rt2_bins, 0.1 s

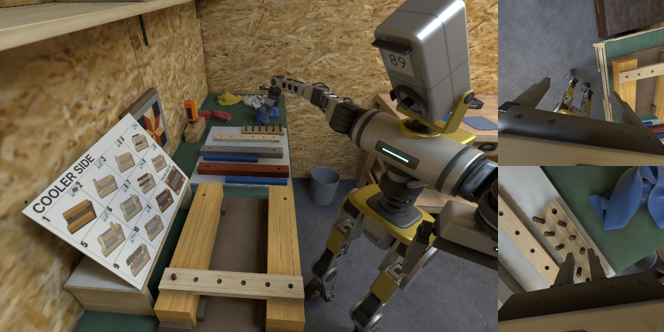R -49 -811 109, 13 -22 -97, -86 -51 0, 26. L 387 263 389, 0 0 -100, 46 -89 0, 110. Base. Camera 729 268 737, -41 -69 -60, -85 52 -1

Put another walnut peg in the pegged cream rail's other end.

0 128 128 119 128 128 128 196 128 128 128 128 128 128 0 128 128 128
